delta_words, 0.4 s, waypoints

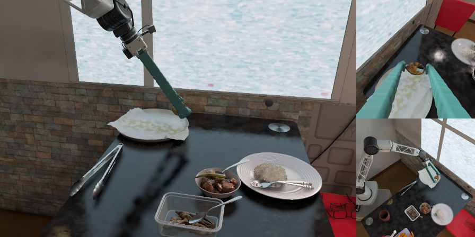R 11 467 1157, 54 83 11, 22 -1 -98, 97. Camera 1324, 0 41 91, 100 -1 0

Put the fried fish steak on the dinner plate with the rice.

R right 128 up 21 near 106 tipnear 1 ccw 17 tipleft 2 close 6
